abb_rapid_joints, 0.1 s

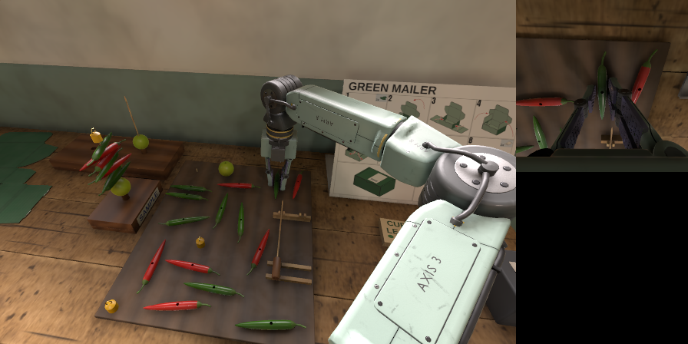R joints 44 105 -90 94 -75 89 48, 758 36 889, 0 0 -100, 3 -100 0, 21. Torso joints 618. Base. Camera 240 12 1357, 75 11 -65, 15 -99 0
MoveAbsJ [44.2,105.0,-89.6,94.4,-75.3,89.3,48.4], vmax, fine, tool0;
g_MoveTo 21.3;
Set_torso [617.9];
Set_base [0.0,0.0,0.0];

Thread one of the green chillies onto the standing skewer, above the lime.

g_MoveTo 9.4;
